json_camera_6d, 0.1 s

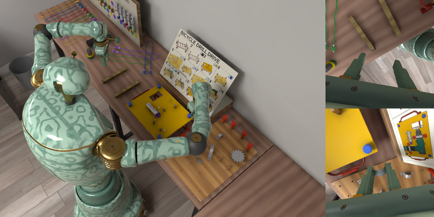R 179 34 1446, 1 56 83, 88 -40 26, 25. L -314 -269 1541, 1 57 83, -11 82 -56, 60. Base. Camera 1349, 0 -56 -83
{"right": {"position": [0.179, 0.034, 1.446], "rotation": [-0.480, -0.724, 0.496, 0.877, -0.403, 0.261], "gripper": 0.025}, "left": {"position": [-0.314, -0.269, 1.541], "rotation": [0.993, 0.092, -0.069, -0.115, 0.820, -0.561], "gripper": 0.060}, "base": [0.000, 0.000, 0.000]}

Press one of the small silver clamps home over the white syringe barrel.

{"right": {"position": [0.125, 0.020, 1.450], "rotation": [-0.518, -0.708, 0.480, 0.855, -0.430, 0.289], "gripper": 0.016}, "left": {"position": [-0.314, -0.269, 1.541], "rotation": [0.993, 0.092, -0.070, -0.115, 0.820, -0.560], "gripper": 0.060}, "base": [0.000, 0.000, 0.000]}
